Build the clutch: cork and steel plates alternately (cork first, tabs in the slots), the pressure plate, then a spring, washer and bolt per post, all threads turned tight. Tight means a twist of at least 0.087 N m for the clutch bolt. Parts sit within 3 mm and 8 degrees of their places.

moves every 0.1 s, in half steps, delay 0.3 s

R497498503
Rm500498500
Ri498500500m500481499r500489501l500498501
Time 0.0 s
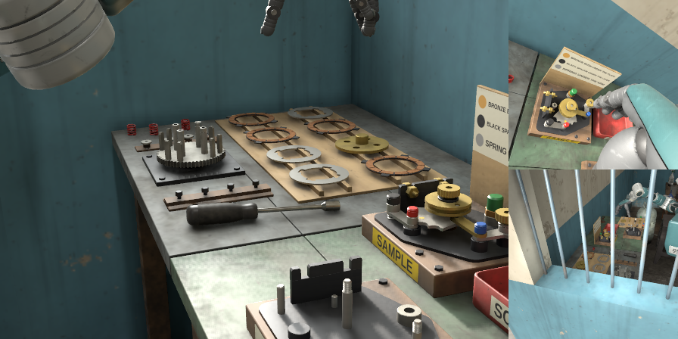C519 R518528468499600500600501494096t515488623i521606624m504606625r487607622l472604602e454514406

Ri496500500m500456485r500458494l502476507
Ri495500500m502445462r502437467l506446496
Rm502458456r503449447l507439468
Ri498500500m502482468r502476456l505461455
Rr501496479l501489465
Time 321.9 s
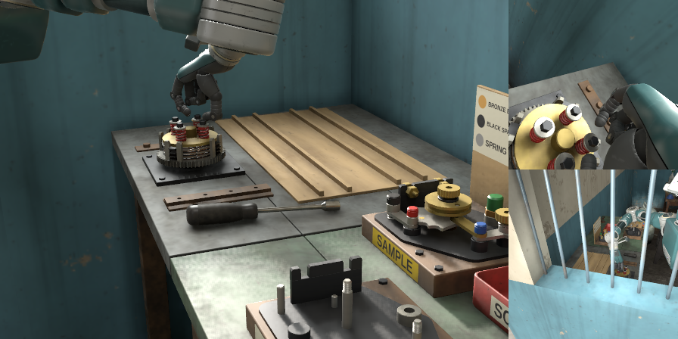C519 R472581564496600504426494567024t516520607i517574608m507544570r490541561l478540556e495522469

Rm500500501r500500502l500500501
R499486501m500500501r500500502
R500464503499502499500r500500502
R503444492499500499500
R507432475499496499500
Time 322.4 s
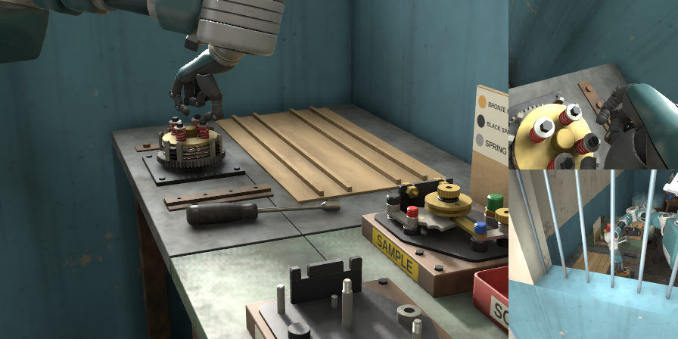C519 R472581564496600504426494567025t516519606i517575608m506544574r490541564l478539559e495522469

R512430457499492499500
R515440441497490497500
R518448433497488497500
R519450429497488497500
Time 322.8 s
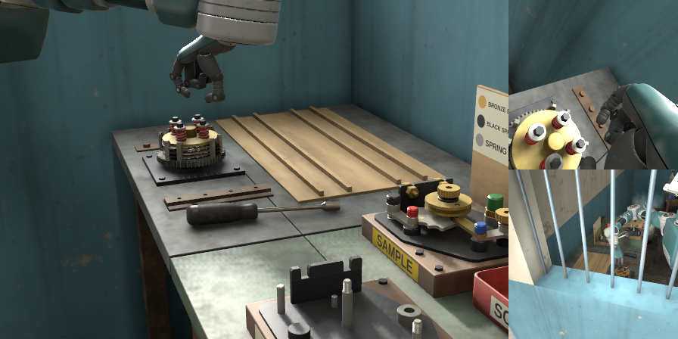C519 R474569560497600503425495566025t516519606i517575608m506543574r490541566l478539559e493517464

R518450430497488497500
R519450432497490497500
R516456440496492498500
R512466454496494498500
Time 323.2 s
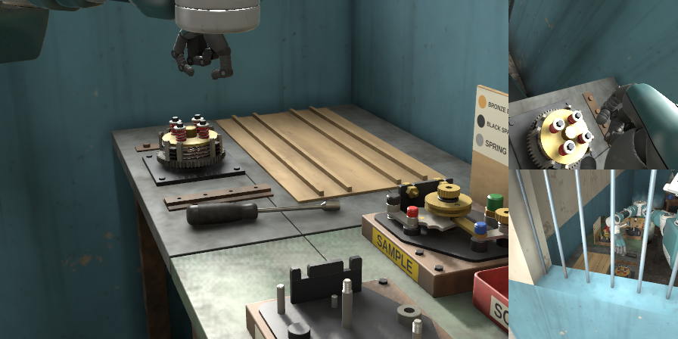C519 R478557546499600502420498559025t516519606i517575608m506543574r490541566l478539559e485512453

R507480475
R500492492
hold
hold
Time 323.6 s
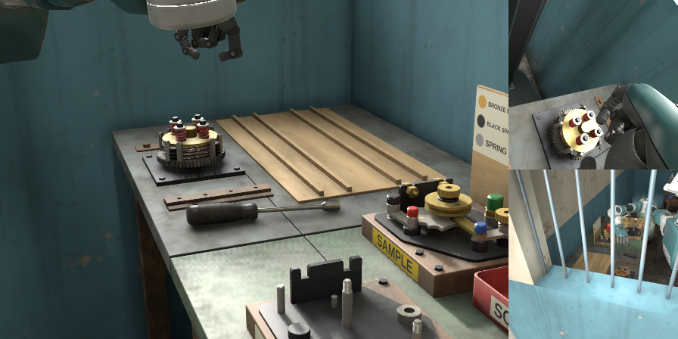C519 R482549534500600501416500555025t516519606i517575608m506543574r490541566l478539559e480510447

hold
hold
hold
hold
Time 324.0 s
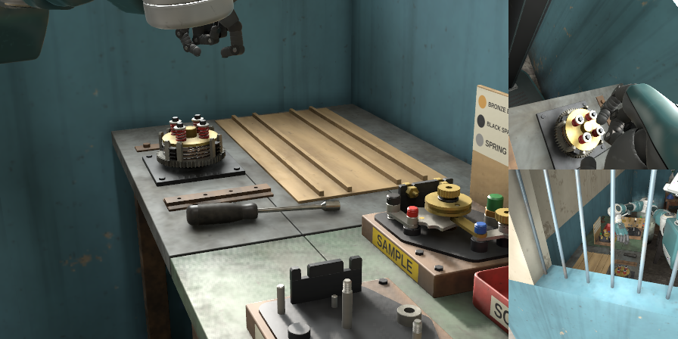C519 R482548533500600500416500555025t516519606i517575608m506543574r490541566l478539559e480510447

hold
hold
hold
hold
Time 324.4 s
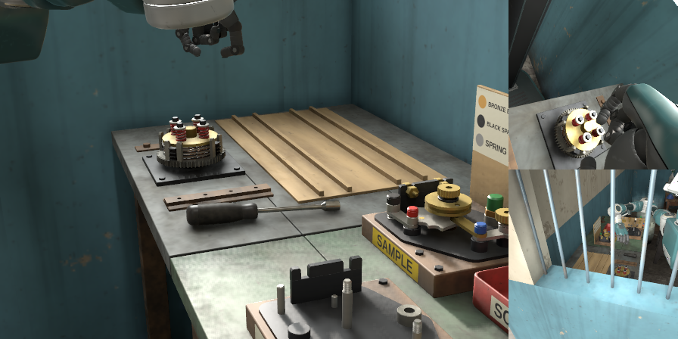C519 R482548533500600500416500555025t516519606i517575608m506543574r490541566l478539559e480510447

hold
hold
hold
hold
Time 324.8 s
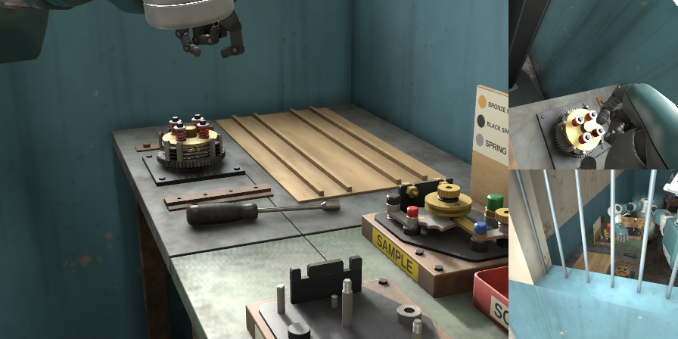C519 R482548533500600500416500555025t516519606i517575608m506543574r490541566l478539559e480510447

done
